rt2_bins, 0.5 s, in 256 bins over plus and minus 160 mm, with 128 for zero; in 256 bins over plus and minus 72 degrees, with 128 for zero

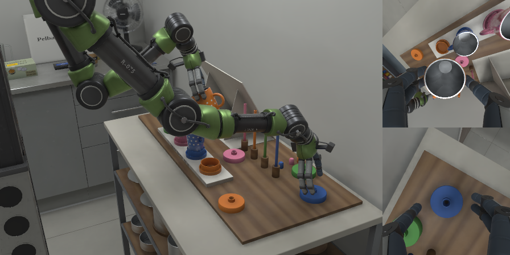R 733 -272 970, 16 -23 -96, -82 -57 0, 95, tips 0 -57 145, 12 55 147, -12 55 147. L 521 72 1181, 13 -31 -94, 54 82 -19, 63, tips 0 39 145, 12 -42 147, -12 -41 146. Base. Camera -38 -1155 1698, 35 83 -43, 91 -40 -4

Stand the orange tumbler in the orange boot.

0 128 127 128 128 128 128 62 128 128 128 128 128 128 128 128 128 121 79 83 165 151 81 157 128 128 128 128 128 128 128 128 128 128 128 128
